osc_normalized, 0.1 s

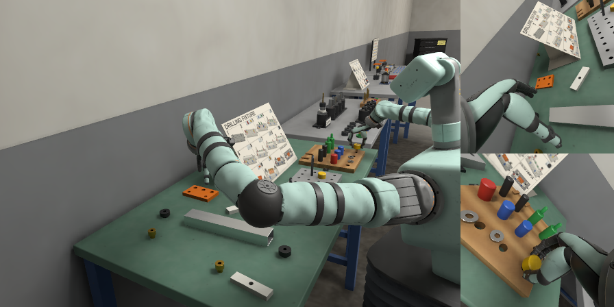R 581 -507 55, 0 0 -100, 95 31 0, 26, tips 13 18 105, 20 56 105, 5 56 105. L 570 391 194, 0 0 -100, -87 50 0, 81, tips 13 10 103, 18 -89 104, 3 -90 105. Base. Camera -171 914 589, 72 -61 -34, -66 -75 -4

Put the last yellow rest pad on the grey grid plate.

[-0.021, 0.090, 0.036, 0.001, 0.001, 0.027, 0.73, 0.000, 0.000, 0.000, 0.000, 0.000, 0.000, 0.000, 0.000, 0.000, 0.000, 0.000, 0.000, 0.000, 0.000, 0.000, -1.00, 0.000, 0.000, 0.000, 0.000, 0.000, 0.000, 0.000, 0.000, 0.000, 0.000, 0.000, 0.000]
